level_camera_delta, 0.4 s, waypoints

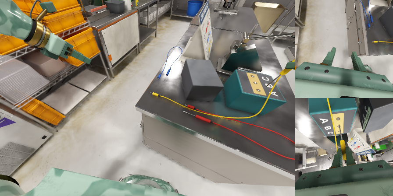R 448 191 271, 11 59 80, -99 -1 15, 13. L -254 232 382, 38 80 46, 77 0 -64, 50. Base. Camera 428, 0 79 61, 100 0 0

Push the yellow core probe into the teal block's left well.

R501510499500500500487 L500500500 B500500500
